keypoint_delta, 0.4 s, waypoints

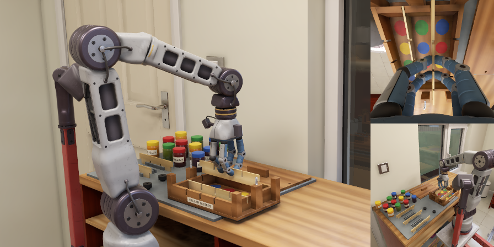R 97 505 1628, 0 100 0, 73 0 69, 0, tips 19 -4 146, 18 9 145, -18 8 145, -18 -5 146. Base. Camera 601, -1 22 98, 100 5 0

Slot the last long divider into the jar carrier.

R500510496497499504496499504t500527483i500462474m500462473r500537473 B500500500
